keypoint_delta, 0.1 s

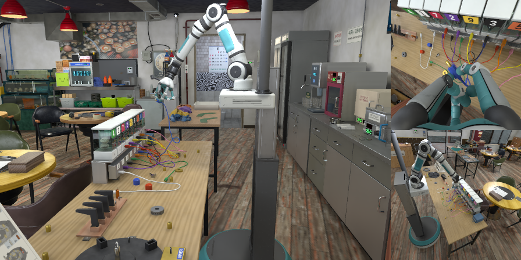R -224 206 1871, -37 85 -36, 61 52 59, 39, tips 0 28 100, 11 -1 143, 16 22 108, -16 22 108, -13 -1 143. Base. Camera 1418, 0 21 98, 100 1 0

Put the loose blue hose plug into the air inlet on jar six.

R494482545493502516493497504t500500499i486501492m500500501r500500500l513501492 B500500500
